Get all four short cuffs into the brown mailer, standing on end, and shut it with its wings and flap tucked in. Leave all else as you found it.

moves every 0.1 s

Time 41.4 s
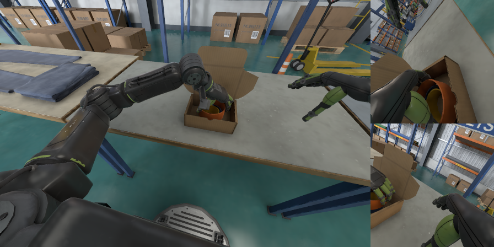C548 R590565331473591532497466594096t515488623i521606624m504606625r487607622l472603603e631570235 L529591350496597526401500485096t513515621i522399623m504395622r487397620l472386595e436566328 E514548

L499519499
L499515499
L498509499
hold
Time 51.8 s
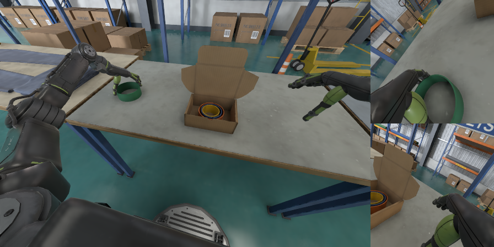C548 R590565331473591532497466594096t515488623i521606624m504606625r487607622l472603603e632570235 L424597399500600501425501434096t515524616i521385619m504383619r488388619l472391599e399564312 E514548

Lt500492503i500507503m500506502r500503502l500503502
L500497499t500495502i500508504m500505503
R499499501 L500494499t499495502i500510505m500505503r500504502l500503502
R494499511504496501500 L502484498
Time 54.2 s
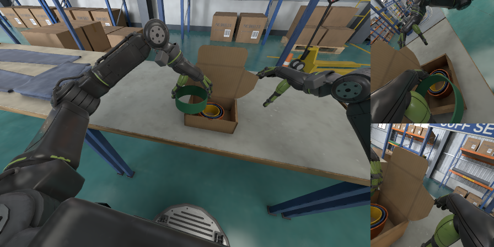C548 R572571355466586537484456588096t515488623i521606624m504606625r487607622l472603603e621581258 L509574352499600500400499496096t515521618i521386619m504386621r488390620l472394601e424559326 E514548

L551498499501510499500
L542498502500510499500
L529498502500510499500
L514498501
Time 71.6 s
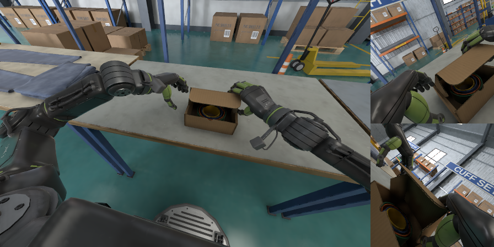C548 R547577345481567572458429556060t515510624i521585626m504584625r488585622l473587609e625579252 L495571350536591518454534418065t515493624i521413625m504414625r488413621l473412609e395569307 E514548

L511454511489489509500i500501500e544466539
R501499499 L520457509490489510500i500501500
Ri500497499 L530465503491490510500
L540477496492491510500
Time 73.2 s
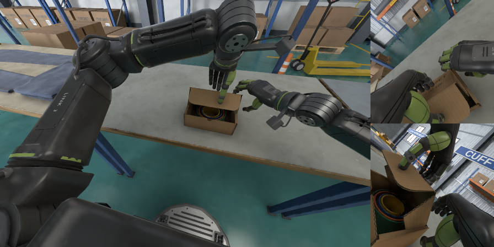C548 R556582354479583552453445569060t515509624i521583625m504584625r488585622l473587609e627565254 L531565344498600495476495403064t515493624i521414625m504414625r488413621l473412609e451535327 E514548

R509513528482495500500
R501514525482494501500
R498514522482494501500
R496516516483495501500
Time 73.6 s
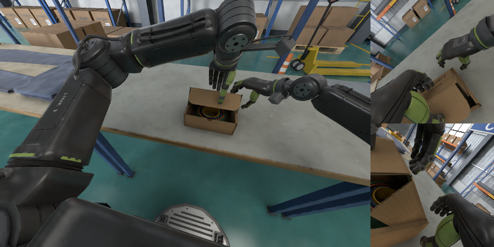C548 R558589363475593525448465578060t515509624i521584625m504584625r488585622l473587609e621560266 L531565344498600495476495403064t515493624i521414625m504414625r488413621l473412609e451535327 E514548

R493520509485497501500
R492519501490498501500 Lt499500500
R493511493495499501500
R496504489498500501500 L499502500
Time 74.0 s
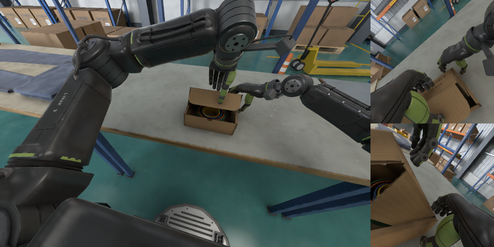C548 R555596362473595512446474580060t515509624i521584625m504584625r488585622l473587609e617562272 L531565343498600495476495403064t515493624i521414625m504414625r488413621l473412609e451535327 E514548

L500508502
L501513506
L501513510
L501513512t500499500
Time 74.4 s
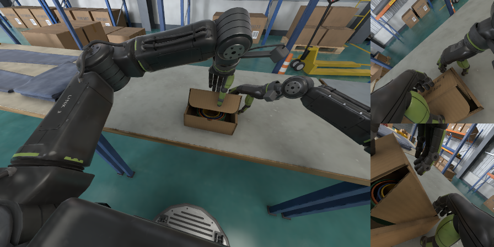C548 R555596362473595512446474580060t515509624i521584625m504584625r488585622l473587609e618562271 L532570347498600495476495403067t515496624i521414625m504414625r488413621l473412609e451538328 E514548

R499499499 L502512513499499500500t500497500
L501512509500499500500
L499513502506500498500t501494500
L497514496512500497500
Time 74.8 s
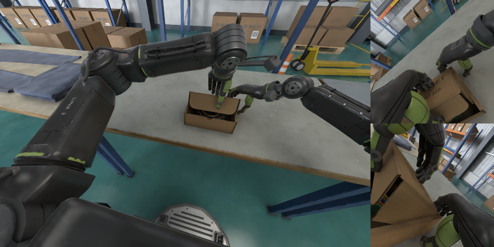C548 R555596362472595512446474580061t515509624i521585625m504584625r488585622l473587609e618562271 L532575349500600499476499403068t514497624i521414625m504414625r488413621l473412609e451541328 E514548

L497514492515500496500t501492501
Ri501500501 L496513491514500496500t501492501
L497511491511500497500t501491501e495504501
L497508493507500498500t501495501m500501500r500503500l500501500e498500500
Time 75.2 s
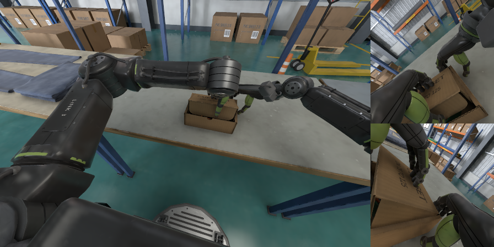C548 R555596362472595512446474580061t515509624i521585626m504584625r488585622l473587609e618562271 L532580346504598518477518404067t515494625i521413625m504411625r488413621l473412609e449543329 E514548

Ri500499500 Lt500494500i500504500m500504500r500506500l500505500
Ri500499500 Lt500493500i500506500m500506500
hold
Lr500501500
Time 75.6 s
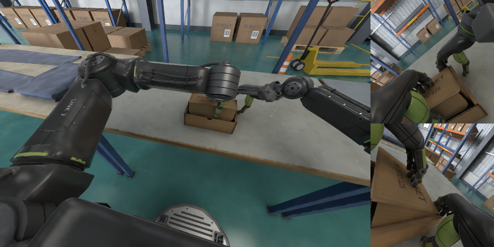C548 R555596361472595512446474580061t515509624i521585626m504584625r488585622l473587609e618562271 L531581346505598519477520405067t515494625i521414625m504411626r488417621l473417609e448543329 E514548

Ri500499500 L499501499i500504500
hold
L498502498501500500500t500496500i500502500m500503500
Ri501498499 L497503497503501499500t500499500i500501500m500501500
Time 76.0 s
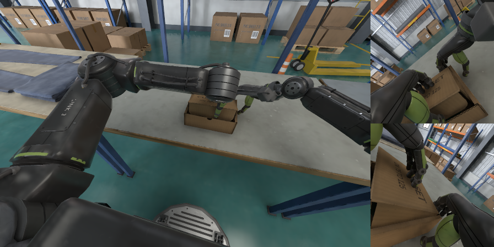C548 R555596361472595512446474580061t515509624i521585626m504584625r488585622l473587609e618562271 L531581346505598521476522405067t515494625i521413625m504411626r488417621l473417609e448543329 E514548

L497504496503502499500t500502500i500498500m500498500r500498500l500498500
L497503494499501500500t500504500i500496500m500496500r500496500l500496500
L497502493496500501500t499508500i500489500m500491500r500485500l500489498
L497502493495500501500t500513499i500487500m500486499r500481500l500484495
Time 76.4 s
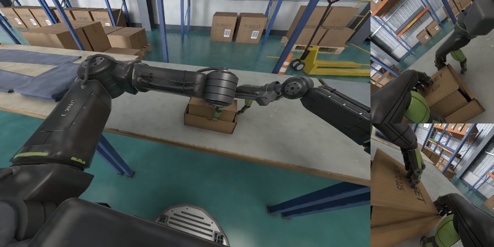C548 R555596361473595512446475580060t515509624i521584625m504584625r488585622l473587609e618562271 L531582344505598520475520405083t515502625i521404625m504403625r488407622l472408608e447544329 E514548

L497503493495500501500t500510499i500489499m500486499r500483499
Ri500499501 L497503495495500501500m500489499r500492499l500493496
L498504496495500502500i500496498r500498500
L498506497496500502500
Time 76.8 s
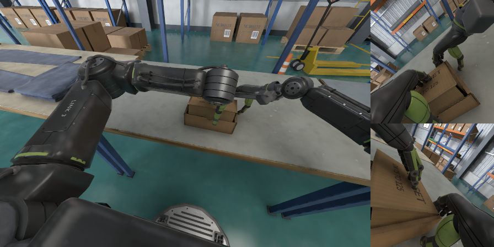C548 R555596362473595512446474580061t515509624i521584626m504584625r488585622l473587609e618562271 L530583342503599514475515404096t515509624i521393623m504389624r488395621l473401605e447544329 E514548

L498508497497500501500i499503501m500500501r500501501
L498509497i499508503m500502501
Ri500499500 L498509498i499510503m500504501
L498508498m500505501
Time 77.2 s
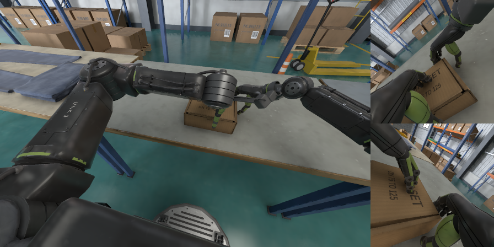C548 R555596361472595512446474580060t515509624i521584626m504584625r488585622l473587609e618562271 L530586341503599513475514404096t515509624i521397625m504390624r488396622l473401605e447546329 E514548

L498505498i500508502m500506501
L499503498i500509502m500507501
Li500510503m500508501
Li500510502m500508501
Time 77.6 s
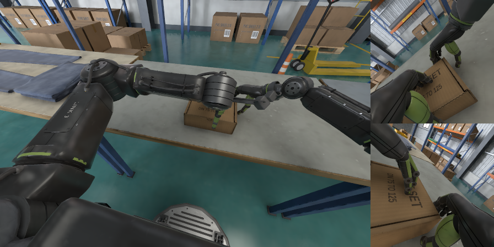C548 R555596361472595512446474580060t515509624i521584626m504584625r488585622l473587609e618562271 L530587341503599514475514404096t515509624i520401626m504394625r488396622l473401605e447546329 E514548

Li500509502m500507501
L498502498m500506501
R499492500t500489500i499511499m500511500r500511500l500507498 L498496498t500503500i500505501m500502501r500497500l499495497
R499479501t501480499i499525497m500520500r500521500l500514495e499487503 L498482498i500504501m500501501
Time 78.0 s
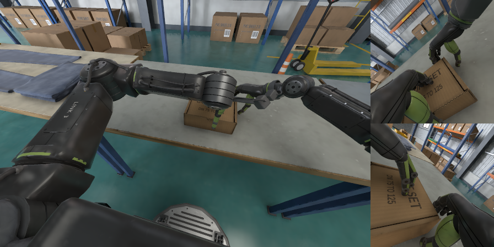C548 R555594362472595512446475580072t515503625i521590625m504591625r488591622l473591608e618562271 L530586341503599513475513404095t515512623i520406627m504397626r488394622l473400605e447546329 E514548

R504466498t501481499i500522498m500518500l500513495 L493467498i500502500m500499500l499495497
R514459490i501511499m500512500r500511499l500509496 L481459496499500500500i501491498m500497500e484479496
R525463480i501500500l499506497 L467463494i501488497e470479494
R534475471t500499500i500498501m500502500 L454475493
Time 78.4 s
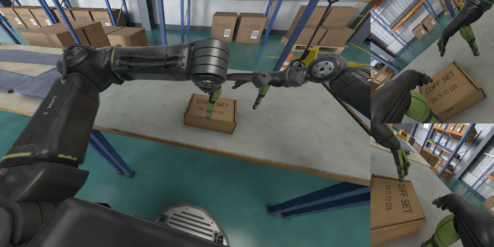C548 R563579356473595512446474580096t516488623i521604625m504606625r487607622l472604603e621555267 L520571339503599512475513404096t515512623i521397625m504394626r488393622l473399604e440538327 E514548

R536486470 L452486492
R529491476 L461491494i500498499
R519495484 L475494496i500499500
R508498492 L488497498
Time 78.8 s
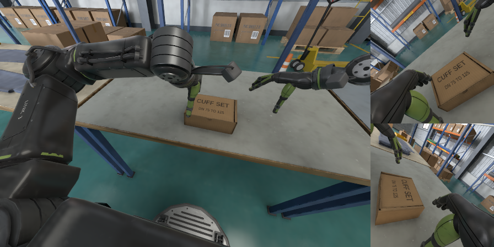C548 R575576347472595512446474580096t515488623i521606624m504607625r487607621l472605602e627555256 L506567337503599512475512404096t515512623i521394624m504394626r488393622l473399604e425538325 E514548

hold
R499499500
hold
hold
hold
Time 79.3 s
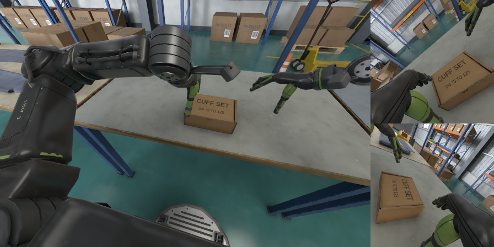C548 R574576347472595512446475580096t515488623i521606624m504607625r487607621l472605602e627555255 L506567337503599512475512404096t515512623i521394624m504394626r488393622l473399604e424538324 E514548

L498499499
hold
L498499499
hold
